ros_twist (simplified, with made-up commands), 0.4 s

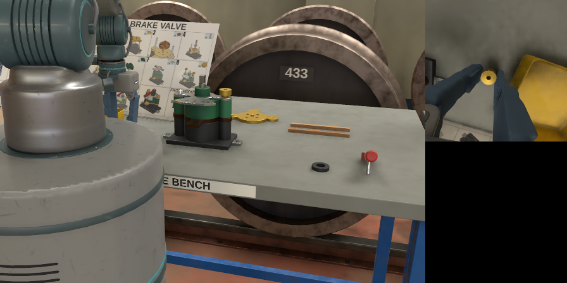R 453 11 878, -1 0 -100, 21 98 0, 28. Camera -670 -273 1251, 94 3 -33, 4 -100 1

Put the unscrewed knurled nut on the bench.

twist: {linear: {x: -0.001, y: -0.001, z: -0.026}, angular: {x: 0.00, y: 0.00, z: 0.00}}
gripper: {position: 0.016}
